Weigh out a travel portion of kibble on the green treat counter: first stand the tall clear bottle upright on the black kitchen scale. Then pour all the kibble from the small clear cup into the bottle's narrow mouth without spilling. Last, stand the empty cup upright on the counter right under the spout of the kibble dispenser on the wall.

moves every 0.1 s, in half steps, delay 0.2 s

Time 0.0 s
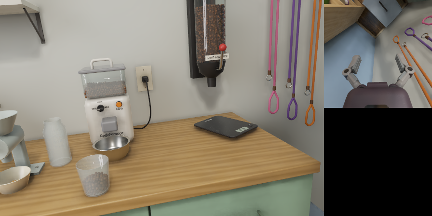C516 R695509496500600500417500556070e688460471

hold
R492500498501500498500
R480500496504502497500
R458498489508506493500
R434498483512508490460
R417496477513508489460
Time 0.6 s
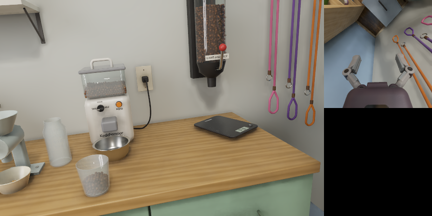C516 R692509496501600502418500557070e686460471

R408496474513508489462
R403496469510508489500
R403496465509506491500
R400496463507504495500
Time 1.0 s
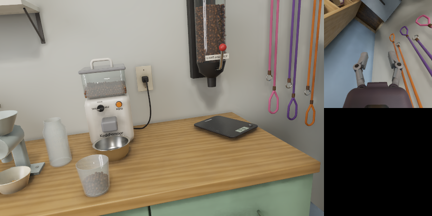C516 R671509490511599511422502562030e662460459

R401498461505502496500
R401498461504502497500
R399498460
R399498460501502498500
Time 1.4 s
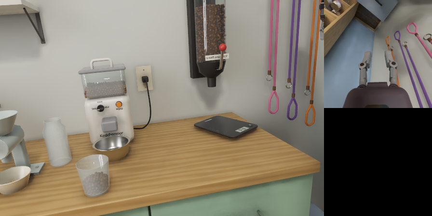C516 R652508483515598515423502564029e646460451

R398500462
R401500464
R401500464502500501500
R400500463
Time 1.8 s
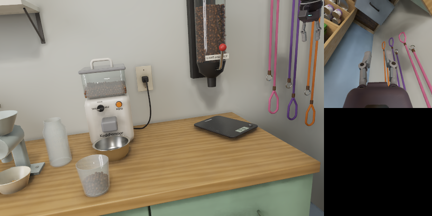C516 R630508475517597515424503565029e626460442

R399500465
R398500466500500500500
R397500468
R396500470500500500500
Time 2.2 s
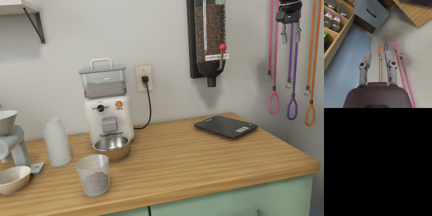C516 R608508467517597516424502565029e607460435

R394500474
R395500476503502499500
R395498481
R393498484501502498500
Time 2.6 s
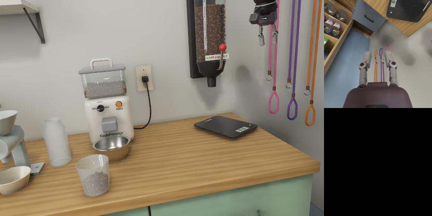C516 R585508461518597517424503565029e587460429

R395498490501502498500
R393500498504502497500
R393498505506502497500
R398496518507504495500
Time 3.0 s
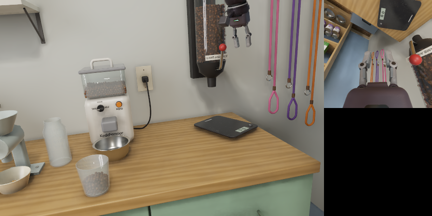C516 R562507458520596518426503567029e566460426

R401492534508506493500
R409492552509508491500
R419490568513508489500
R429488583515508488500
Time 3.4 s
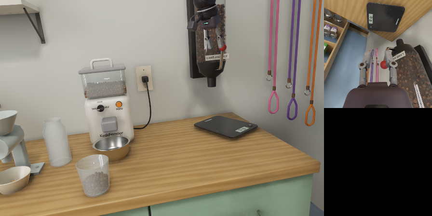C516 R540506463526594523428503570029e544460430

R443486590515510488500
R452484595514510487500
R459482598514510487500
R467482593514508487500
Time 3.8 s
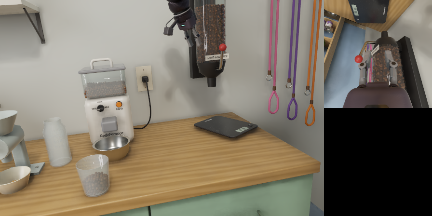C516 R526504481536588530434502575029e525460444

R471484584513506489500
R480488564511506492500
R487492541507504495500
R493496521
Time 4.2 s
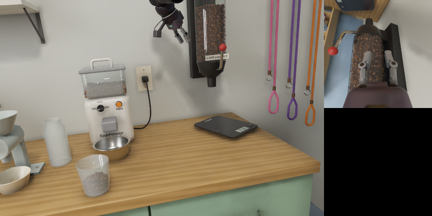C516 R519500501546582535438501579029e512460461

hold
hold
hold
R500502500
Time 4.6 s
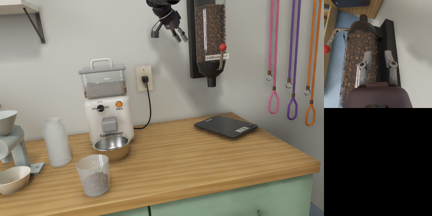C516 R517499505548580536439500579029e509460466

R500506500
R500514500e500516500
R500522500e500524500
R500530500e500532500
R500538500e500538500
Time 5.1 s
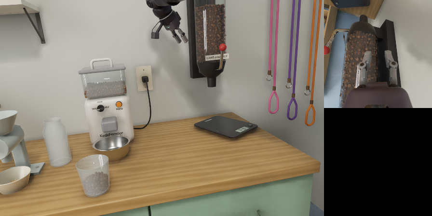C516 R517501505548580537439500579029e509462466

R500544500e500542500
R500550500e502546501
R500554500e503544504
R502556501e504544505
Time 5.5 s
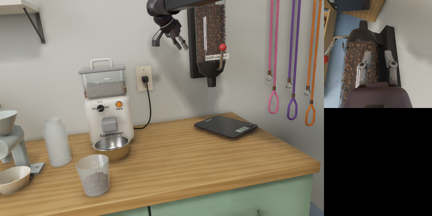C516 R517509505548580537439500579029e509470466

R502554501e504544502
R500554500e502544501
R498552499e500544500
R500554500e500544500
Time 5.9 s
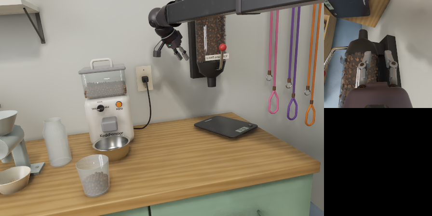C516 R518519505547581536439500579029e510480466

R500554500e502544501
R500554500e500544500
R500554500e500544500
R500554500e500544500
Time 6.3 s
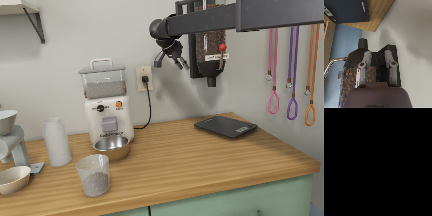C516 R518529505546581536439500579029e510490466

R500554500e500544500
R500550500e500544500
R500552500e500544500
R500552500e500544500
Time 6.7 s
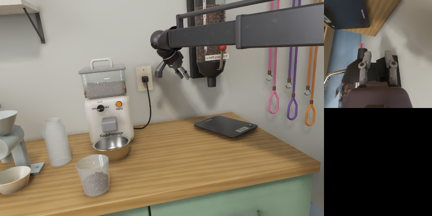C516 R517539505546581536439500579029e509500466

R502554501e502544501
R502554501e502544501
R500552500e500544500
R500552500e498544499
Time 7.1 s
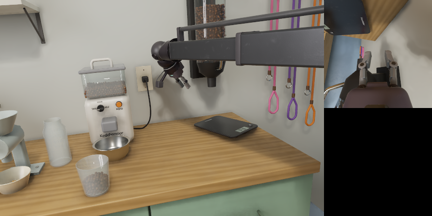C516 R518549505546581536439500579029e509510466

R500554500e500544500
R500552500e500544500
R500554500e500544500
R500554500e500544500
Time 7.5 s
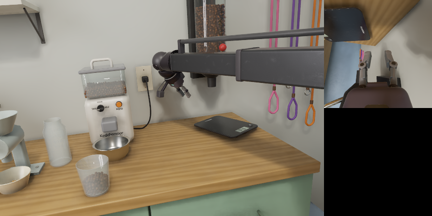C516 R518560505546581536439500579029e509522466

R500552500e500544500
R500552500e500544500
R500552500e500544500
R500552500e500544500
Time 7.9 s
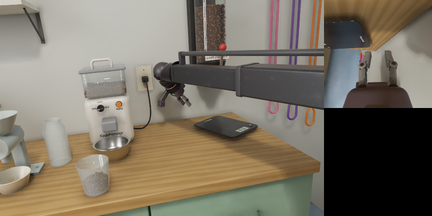C516 R517570505547581536439500579029e509532466

R500552500e500544500
R500548500e498544499
R500540500e496544498
R500532500e496534498
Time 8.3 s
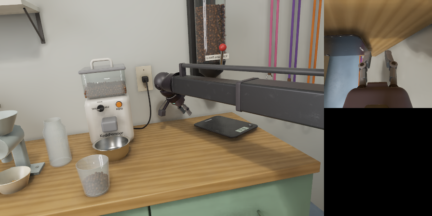C516 R517580505547581536439500579029e509542466

R500522500e498524499
R502512501e500512500
hold
hold
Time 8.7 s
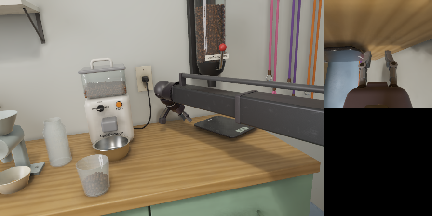C516 R517587505548580537439500579029e509548466

hold
R505500503
R511502508499500502500
R522504514498500504500
R532506521495500504500
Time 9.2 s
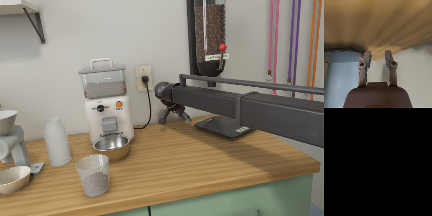C516 R518587505548580537439500579029e509548466

R536506526495500504500
R536506530495500504500
R534506529495500504500
R533506527497500505500
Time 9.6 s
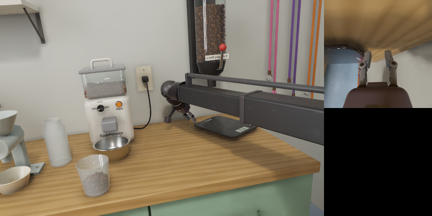C516 R525588510545583534439500579029e518548473

R534506522497500505500
R532506517497500505500
R529504509496500503500
R527502501497500501500
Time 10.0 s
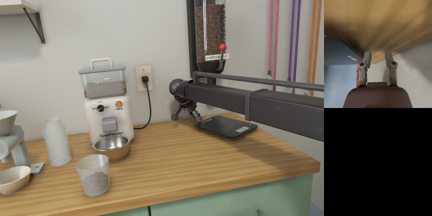C516 R531589515542585532439500579029e524548477

R520502492499500502500
R515502492
R512500495
R509500496
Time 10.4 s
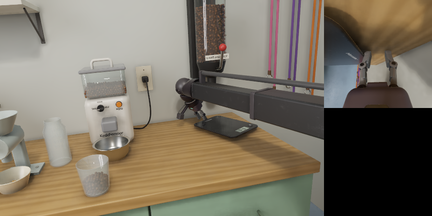C516 R537590515540586531439500579028e529548478

R506498497
hold
hold
R503500495
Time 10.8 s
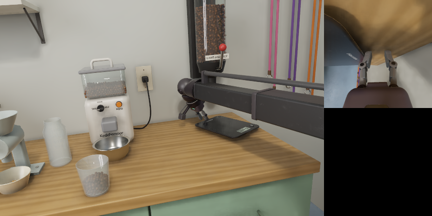C516 R538590514540586531439500579028e531548477

R506500492
R510500485
R513498480
R516498474
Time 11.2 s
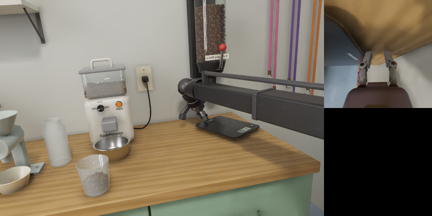C516 R539590514540586531439500579028e531548476

R517498473
R516500474
R513500480
R510500485
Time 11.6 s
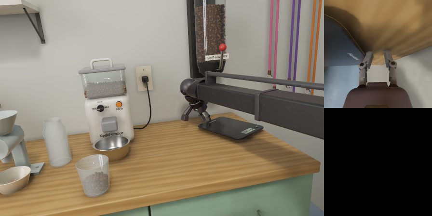C516 R541590509540586531439500579027e534548472

R508500489
hold
R502500496
R491500500
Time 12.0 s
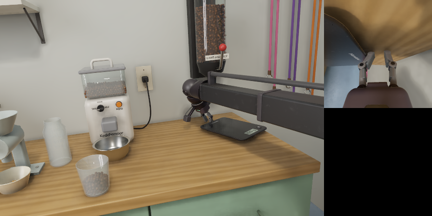C516 R543590506540586531439500579026e536548469

R478498500
R460494490503500495500
R446490478506500492500
R440490464506500492500
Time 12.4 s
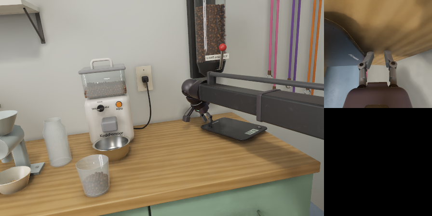C516 R540590506541586531439500580028e531548468

R443490459506500492500
R449490460505500494500
R454492462505500496500
R469494473502500496500
